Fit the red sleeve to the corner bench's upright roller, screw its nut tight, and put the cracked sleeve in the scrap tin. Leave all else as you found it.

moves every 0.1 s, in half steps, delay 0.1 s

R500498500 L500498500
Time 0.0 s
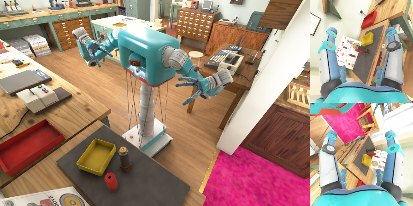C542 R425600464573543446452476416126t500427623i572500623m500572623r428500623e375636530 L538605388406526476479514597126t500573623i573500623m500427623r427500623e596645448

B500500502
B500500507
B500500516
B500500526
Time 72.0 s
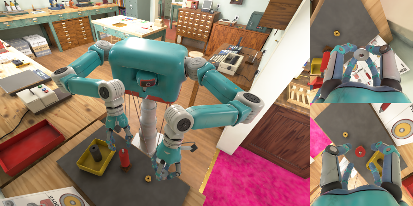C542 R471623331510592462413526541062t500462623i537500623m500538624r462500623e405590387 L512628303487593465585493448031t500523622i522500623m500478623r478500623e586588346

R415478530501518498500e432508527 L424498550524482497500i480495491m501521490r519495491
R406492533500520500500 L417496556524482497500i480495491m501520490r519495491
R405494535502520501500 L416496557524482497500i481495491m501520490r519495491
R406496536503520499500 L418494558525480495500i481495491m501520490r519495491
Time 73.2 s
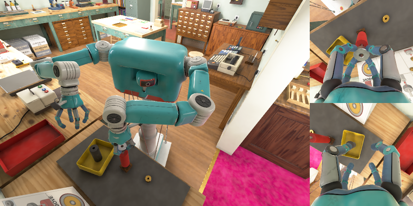C542 R423620347499592462432527568062t500462623i537500623m500538624r462500623e369592411 L474632328500600500597500476031t500523622i522500623m500478623r478500623e544589343

R501498503 Li480495491m501520490r519495491
Li481495490m501520490r519495491
Li481495491m501520490r519495491
L501500503i481495491m501520490r519495491
L501508503i481495491m501520490r519495491
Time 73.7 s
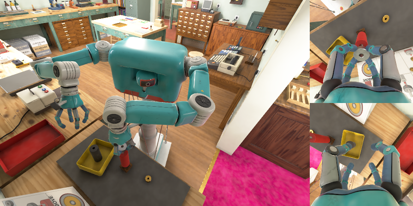C542 R423620347499592462432527568062t500462623i537500623m500538624r462500623e369592411 L474632328500600500597500476031t500523622i522500623m500478623r478500623e544590343

L501514503i481495491m501520490r519495491
L499516502i481495491m501520490r519495491
L499518502i481495491m501520490r519495491
L502522501i481495491m501520490r519495491
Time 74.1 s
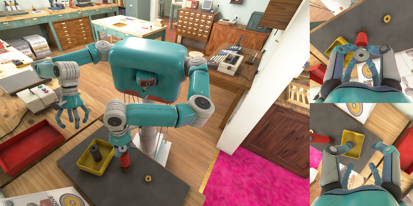C542 R423620347499592462432527568062t500462623i537500623m500538624r462500623e369592411 L474636328500600500597500476031t500523622i522500623m500478623r478500623e544591343

L502522501i481495491m501520490r519495491
L501520503i481495491m501520490r519495491
L501514503i481495491m501520490r519495491
Li481495491m501520490r519495491
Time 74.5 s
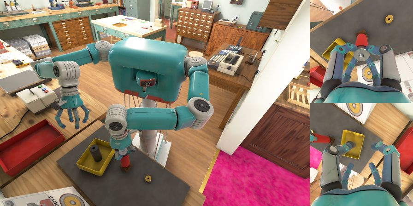C542 R423620347499592462432527568062t500462623i537500623m500538624r462500623e369592411 L474642328500600500597500476031t500523622i522500623m500478622r478500623e545594344

Li481495491m501520490r519495491
Li481495491m501520490r519495491
Li481495491m501520490r519495491
Lt500495498i490497496m501510496r510497496
Lt500500501i499500500m500501500r501500500
L501496503500498500500t500502500i501500500m500499500r499500500
Lt500503500i502500500m500498500r497500500
Lt500504500i503500500m500497500r497500500
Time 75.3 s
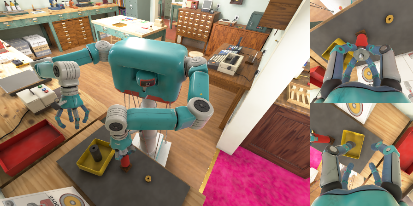C542 R423620347499592462432527568062t500462623i537500623m500538624r462500623e369592411 L474642328500600500597500476034t500524623i524500623m500476623r476500623e545594344

L500496500t500508500i509500500m500491500r491500500
L500484500
L501466503t500505500
L502448501
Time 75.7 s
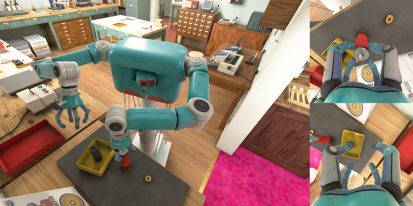C542 R423620347499592462432527568062t500462623i537500623m500538624r462500623e369592411 L474641328500600500597500477048t500531623i531500623m500470623r469500623e545594344

L504438501
L520442492500502500500m500499500
L549456477500504500500
L572478464500506500500
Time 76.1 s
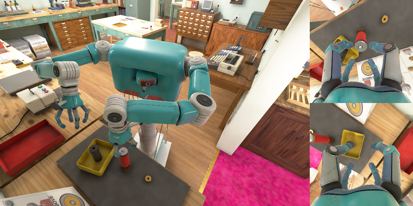C542 R423620347499592462432527568062t500462623i537500623m500538624r462500623e369592411 L476629327500600500597500476053t500533623i533500623m500467623r467500623e546588343

L585504458500506500500
L579532461500506500500
L564560468500506500500
L546582478500506500500
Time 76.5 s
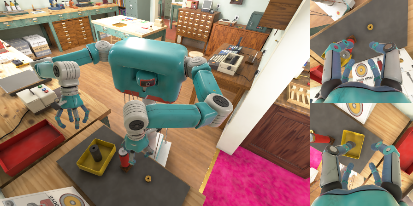C542 R423620347499592462432527568062t500462623i537500623m500538624r462500623e369592411 L492630319500600500596500472053t500533623i533500623m500466623r467500623e560588342

L528594487
L519598493500504500500
L512598496
L512588496498502499500
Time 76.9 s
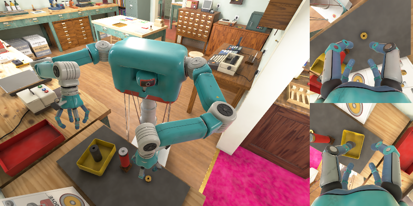C542 R423620347499592462432527568062t500462623i537500623m500538624r462500623e369592411 L500653315500600501595500468054t500533623i533500623m500466623r467500623e567601343

L511568498498502499500
L506542499499502502500
L502516501
hold
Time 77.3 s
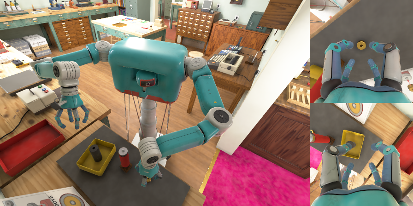C542 R423620347499592462432527568062t500462623i537500623m500538624r462500623e369592411 L502666314500600500594500466054t500533623i533500623m500466623r467500623e567607344

hold
L501508503t500497500i496500500m500504500r504500500
L501522503t500496500i495500500m500505500r505500500
L501530503r505500500
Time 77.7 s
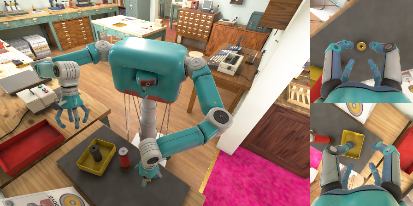C542 R423620347499592462432527568062t500462623i537500623m500538624r462500623e369592411 L502668314500600500594500466051t500532623i532500623m500468623r468500623e567608345

L500530500t500496501i495500500m500505500r505500500
L500528500t500496501i495500500m500505500r505500500
L501522503t500496500i495500500m500505500r505500500
L501512503t500494500i495500500m500505500r505500500
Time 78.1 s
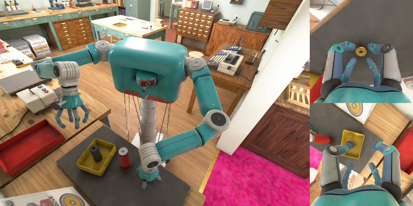C542 R423620347499592462432527568062t500462623i537500623m500538624r462500623e369592411 L502674314500600500594500466041t500528623i527500623m500473623r473500623e566611345

Lt500494500i495500500m500505500r505500500
L502498501500502500500t500495500i495500500m500505500r505500500
Lt500495500i495500500m500505500r505500500
Lt500495500i495500500m500505500r505500500
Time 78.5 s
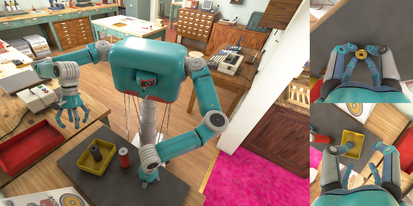C542 R423620347499592462432527568062t500462623i537500623m500538624r462500623e369592411 L502676314500600500594500465028t500520623i521500623m500479623r480500623e566612345

L499496502500502500500t500495500i499500500m500505500r505500500
L499496502t500498499i498500499m500502499r502500499
Lt500493497i490500496m500509496r509500496
L501498503500502500500t500488494i483500492m500515492r515500492
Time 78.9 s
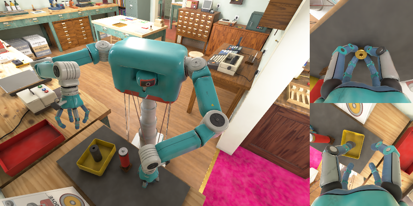C542 R423620347499592462432527568062t500462623i537500623m500538624r462500623e369592411 L502676314500600500594500465024t500519624i520500624m500481624r482500624e566611345

Lt500489495i484500493r514500493
hold
L500492500498502499500i486500493m500513494
L500474500
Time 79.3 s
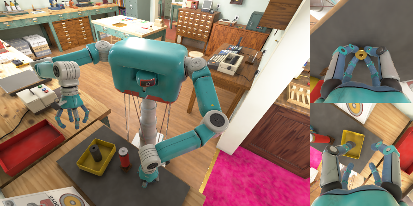C542 R423620347499592462432527568062t500462623i537500623m500538624r462500623e369592411 L502676314500600500593500464022t500518623i518500623m500482623r483500623e566611345

L501450503
L498426503
L494410506502498501500
L488400507500496500500t500489494i485500493m500514493r514500493
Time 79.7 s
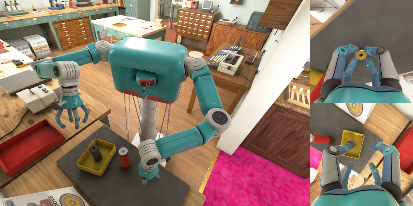C542 R423620347499592462432527568062t500462623i537500623m500538624r462500623e369592411 L501665314500600500593500463022t500518623i518500623m500482623r483500623e567604344

L484398509500496500500t500488494i483500492m500516492r516500492
L483396511500496500500t500487493i481500490m500518491r518500490
L482398512500496500500t500486493i480500490m500519490r519500490
L472404517500494500500
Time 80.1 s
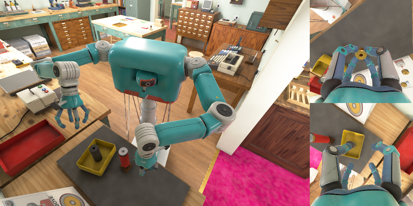C542 R423620347499592462432527568062t500462623i537500623m500538624r462500623e369592411 L499646316500600500594500466022t500517623i518500623m500482623r483500623e566596342

L456414526500492500500
L435440536501492498500
L421466543501492498500
L421492543500492500500
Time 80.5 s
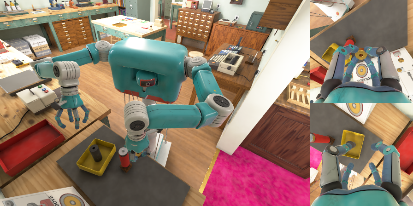C542 R423620347499592462432527568062t500462623i537500623m500538624r462500623e369592411 L486628322500600500596500472022t500517623i518500623m500482623r483500623e552586342

L432512537500494500500
L460526524500496500500
L485528512
L499518504t500488494i483500492m500516492r516500492
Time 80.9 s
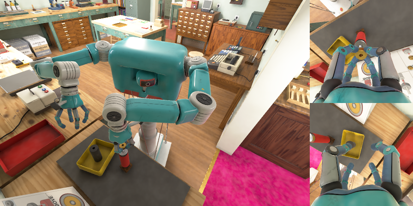C542 R423620347499592462432527568062t500462623i537500623m500538624r462500623e369592411 L474631328501600500597499476022t500517623i518500623m500482623r483500623e544588343

Lt500490495i486500493m500513494r513500494
hold
hold
L502502501500488500500
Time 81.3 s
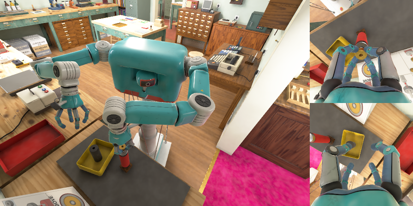C542 R423620347499592462432527568062t500462623i537500623m500538624r462500623e369592411 L474633328500600500597500476022t500517623i518500623m500482623r483500623e544589343

L503508499500476500500
L500508500500482500500
L501504503
L501504503
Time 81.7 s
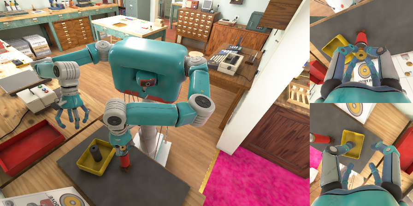C542 R423620347499592462432527568062t500462623i537500623m500538624r462500623e369592411 L474635328500600500599500487022t500517623i518500623m500482623r483500623e544590343

L502506501
L502508501
L501506503
L501502503
